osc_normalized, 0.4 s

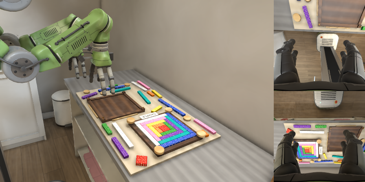R 360 -143 257, 0 -1 -100, 0 100 -1, 126, tips 18 -74 147, 18 74 147, -18 74 147, -18 -74 147. L 348 179 214, 0 -1 -100, 0 -100 1, 126, tips 18 74 147, 18 -74 147, -18 -74 147, -18 74 147. Base. Camera 75 -864 594, 49 76 -42, 85 -52 5

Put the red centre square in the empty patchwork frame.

[-0.014, -0.050, -0.002, 0.012, -0.003, 0.000, -1.00, 0.000, 0.000, 0.000, 0.000, 0.000, 0.000, 0.000, 0.000, 0.000, 0.000, 0.000, 0.000, -0.013, -0.048, 0.014, 0.012, -0.003, 0.000, -1.00, 0.000, 0.000, 0.000, 0.000, 0.000, 0.000, 0.000, 0.000, 0.000, 0.000, 0.000, 0.000, -0.046, -0.153, -0.035]
